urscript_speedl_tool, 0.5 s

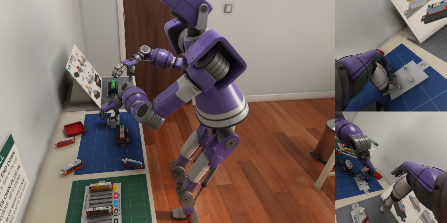R -233 611 1336, -35 84 -42, -54 -55 -64, 96, tips 15 -12 123, 21 106 124, 4 106 125, -13 107 122. L -285 756 1117, -7 100 0, 99 7 11, 5, tips 18 -33 106, 18 -61 108, 7 -44 74, -10 -40 66. Base. Camera 773, 2 52 85, 100 -4 0

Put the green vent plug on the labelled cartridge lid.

speedl(in_tool([0.000, 0.000, 0.000, 0.00, 0.00, 0.00]), a=5) # right
rq_move(0) # right
set_thumb([0.000, 0.000, 0.000]) # right
set_index([0.000, 0.000, 0.000]) # right
set_middle([0.000, 0.000, 0.000]) # right
set_ring([0.000, 0.000, 0.000]) # right
speedl(in_tool([-0.019, 0.012, 0.001, 0.00, 0.00, 0.00]), a=5) # left
rq_move(242) # left
set_thumb([0.000, 0.000, 0.000]) # left
set_index([0.000, 0.000, 0.000]) # left
set_middle([0.000, 0.000, 0.000]) # left
set_ring([0.000, 0.000, 0.000]) # left
set_base([0.000, 0.000, 0.000])
